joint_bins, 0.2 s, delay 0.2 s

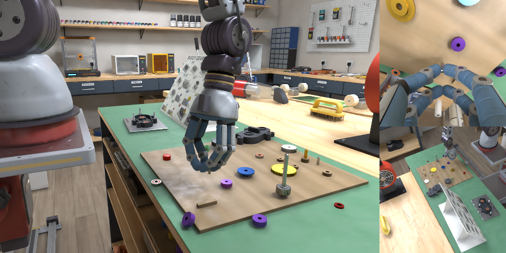R joints 12 33 136 -25 24 72, 526 -110 67, -23 -13 -97, 50 -87 0, 1, tips 19 -9 146, 18 8 147, -18 6 145, -18 -6 145. Torso joints 520. Base. Camera 288 -566 289, 39 88 -27, 91 -41 0

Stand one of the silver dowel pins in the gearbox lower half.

100 122 127 148 138 141 0 128 128 128 128 128 128 128 128 128 128 128 128 128 128 128 128
